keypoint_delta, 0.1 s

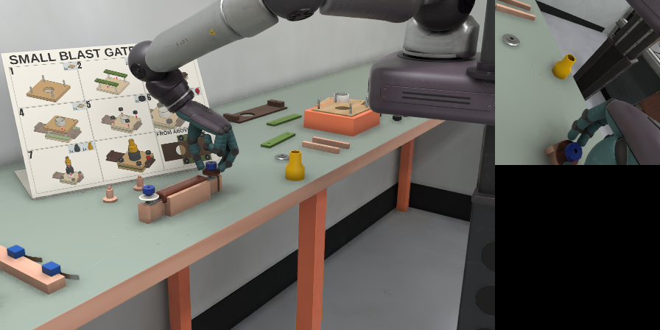R -73 386 1142, -1 100 0, 100 1 3, 27, tips 15 25 124, 24 67 126, 6 67 125, -10 42 58, -22 41 53. Base. Camera 448, 0 32 95, 100 0 0

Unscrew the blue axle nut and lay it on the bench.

R500499501506500530494500466t500500500i499503500m500502500r500499505l501499504 B500500500
